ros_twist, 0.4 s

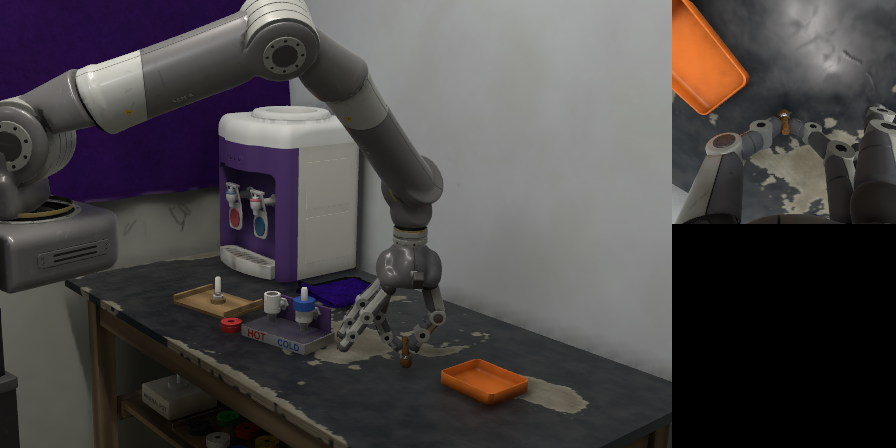R 599 -298 62, 0 0 -100, -66 75 0, 7, tips 0 -15 175, 30 111 168, 0 15 177, -30 109 168. Base. Camera -641 -1147 635, 75 61 -24, 64 -77 2

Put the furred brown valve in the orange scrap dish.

twist: {linear: {x: 0.026, y: -0.139, z: 0.059}, angular: {x: 0.00, y: 0.00, z: -0.25}}
gripper: {position: 0.000}
thumb: {thumb_x: 0.000, thumb_y: 0.000, thumb_z: 0.000}
index: {index_x: 0.000, index_y: -0.012, index_z: 0.006}
middle: {middle_x: 0.000, middle_y: 0.000, middle_z: 0.000}
ring: {ring_x: 0.000, ring_y: -0.024, ring_z: 0.014}
cmd_vel: {linear: {x: 0.000, y: 0.000}, angular: {z: 0.000}}
